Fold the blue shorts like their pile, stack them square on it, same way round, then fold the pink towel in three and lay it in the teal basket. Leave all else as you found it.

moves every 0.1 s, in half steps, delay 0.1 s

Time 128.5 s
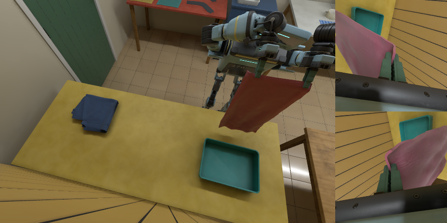C562 R600632366484571431516571569003e561639444 L649632355483570431484429431003e721637405

R498492499 L501492498
hold
hold
hold
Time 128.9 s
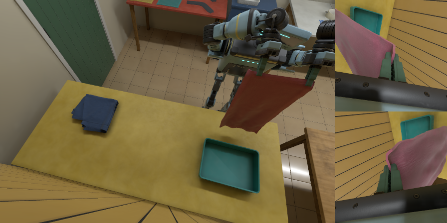C562 R600630366484570431516571569003e562639444 L649630355483570431484429432003e720636406

hold
hold
hold
hold
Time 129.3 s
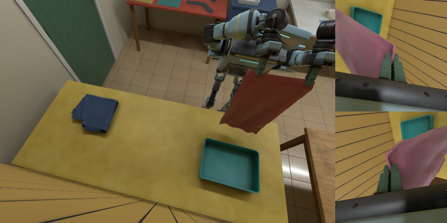C562 R600630366484570431516571569003e562639444 L649630355483570431484429432003e720636406

hold
hold
hold
hold
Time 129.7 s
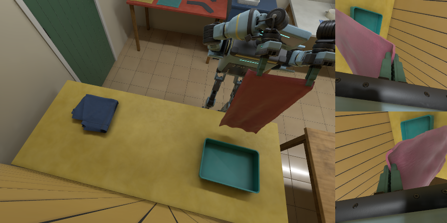C562 R600630366484570431516571569003e562639444 L649630355483570431484429432003e720636406

hold
hold
hold
hold
